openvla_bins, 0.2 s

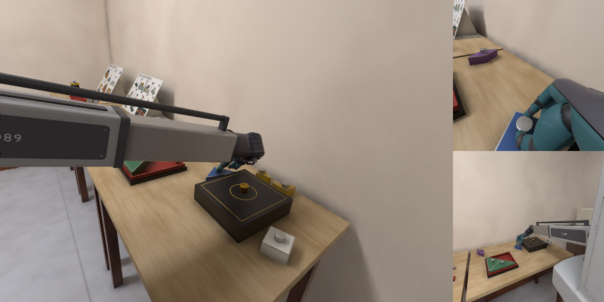R -25 65 838, -62 64 46, 29 -36 89, 5, tips 15 30 122, 16 65 123, 6 33 80, -8 30 73, -16 30 64. Base. Camera 448, 11 -91 -40

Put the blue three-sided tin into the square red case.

128 127 128 128 128 128 0 128 128 128 128 128 128 128 128 126 128 127 126 128 128 127 128 128 128
